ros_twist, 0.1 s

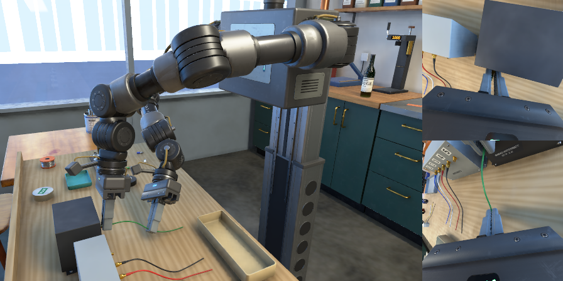R 530 152 26, 51 55 -66, 31 -83 -46, 1. L 639 150 75, 21 21 -95, -4 -97 -22, 8. Base. Camera 759 802 512, -49 -80 -34, -86 52 2

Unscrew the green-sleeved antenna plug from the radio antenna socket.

right_twist: {linear: {x: 0.000, y: 0.000, z: 0.000}, angular: {x: 0.00, y: 0.00, z: 0.00}}
right_gripper: {position: 0.000}
left_twist: {linear: {x: 0.002, y: -0.002, z: -0.010}, angular: {x: -0.83, y: 0.07, z: -0.01}}
left_gripper: {position: 0.000}
cmd_vel: {linear: {x: 0.000, y: 0.000}, angular: {z: 0.00}}
